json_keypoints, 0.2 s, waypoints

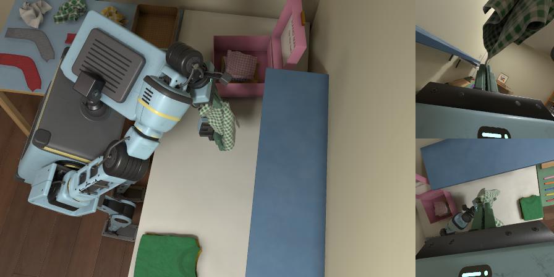R 513 -11 1337, 41 1 -91, 0 -100 -1, 3. L 536 -39 1115, 36 -86 36, -91 -25 31, 2. Base. Camera 578 -639 2399, -7 43 -90, 99 13 -1
{"right": {"points": [464.1, -11.3, 1447.1, 512.9, 1.0, 1337.5, 512.9, -22.0, 1337.4]}, "left": {"points": [492.1, 64.5, 1071.4, 525.7, -41.5, 1117.9, 545.5, -36.0, 1111.1]}, "base": [0.0, 0.0, 0.000]}

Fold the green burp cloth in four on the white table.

{"right": {"points": [463.9, -11.4, 1446.7, 512.7, 2.3, 1337.1, 512.7, -23.5, 1337.0]}, "left": {"points": [492.1, 64.5, 1071.3, 526.3, -41.2, 1117.6, 544.6, -36.2, 1111.3]}, "base": [-0.1, 0.0, 0.000]}
